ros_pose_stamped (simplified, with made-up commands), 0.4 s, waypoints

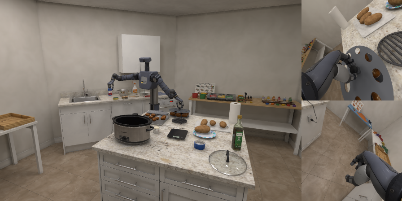R 521 -291 288, 0 -1 -100, 97 26 0, 22, tips 15 21 124, 15 73 126, 7 43 74, -10 40 66, -21 39 59. L 152 704 126, 1 1 -100, 49 -87 0, 23, tips 13 -26 125, 24 -64 126, 6 -65 127, -10 -40 66, -21 -39 59. Base. Camera 1956 1990 715, -69 -69 -22, -71 71 0
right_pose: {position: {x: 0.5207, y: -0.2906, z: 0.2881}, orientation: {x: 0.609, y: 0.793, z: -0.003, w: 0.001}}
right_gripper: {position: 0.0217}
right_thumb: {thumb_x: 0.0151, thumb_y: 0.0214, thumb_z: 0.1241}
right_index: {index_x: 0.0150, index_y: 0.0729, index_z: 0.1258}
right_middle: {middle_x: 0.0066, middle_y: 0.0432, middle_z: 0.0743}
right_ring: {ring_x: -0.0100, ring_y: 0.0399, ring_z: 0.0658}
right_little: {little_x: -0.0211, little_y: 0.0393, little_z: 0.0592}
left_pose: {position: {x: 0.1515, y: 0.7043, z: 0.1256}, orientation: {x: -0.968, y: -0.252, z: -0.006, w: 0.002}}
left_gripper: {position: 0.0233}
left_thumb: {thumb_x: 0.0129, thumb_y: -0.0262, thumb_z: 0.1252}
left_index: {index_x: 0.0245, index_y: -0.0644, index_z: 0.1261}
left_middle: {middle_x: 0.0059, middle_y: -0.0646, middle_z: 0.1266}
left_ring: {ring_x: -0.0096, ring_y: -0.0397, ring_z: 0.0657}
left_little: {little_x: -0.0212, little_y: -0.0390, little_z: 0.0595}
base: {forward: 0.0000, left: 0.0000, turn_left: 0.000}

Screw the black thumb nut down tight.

right_pose: {position: {x: 0.5204, y: -0.2906, z: 0.2882}, orientation: {x: 0.609, y: 0.793, z: -0.003, w: 0.001}}
right_gripper: {position: 0.0219}
right_thumb: {thumb_x: 0.0151, thumb_y: 0.0215, thumb_z: 0.1241}
right_index: {index_x: 0.0149, index_y: 0.0727, index_z: 0.1258}
right_middle: {middle_x: 0.0066, middle_y: 0.0433, middle_z: 0.0745}
right_ring: {ring_x: -0.0100, ring_y: 0.0398, ring_z: 0.0657}
right_little: {little_x: -0.0216, little_y: 0.0392, little_z: 0.0587}
left_pose: {position: {x: 0.1517, y: 0.7043, z: 0.1250}, orientation: {x: -0.970, y: -0.245, z: 0.000, w: -0.002}}
left_gripper: {position: 0.0078}
left_thumb: {thumb_x: 0.0172, thumb_y: -0.0434, thumb_z: 0.1188}
left_index: {index_x: 0.0225, index_y: -0.0600, index_z: 0.1226}
left_middle: {middle_x: 0.0059, middle_y: -0.0599, middle_z: 0.1222}
left_ring: {ring_x: -0.0096, ring_y: -0.0402, ring_z: 0.0611}
left_little: {little_x: -0.0200, little_y: -0.0390, little_z: 0.0561}
base: {forward: 0.0001, left: 0.0001, turn_left: 0.000}
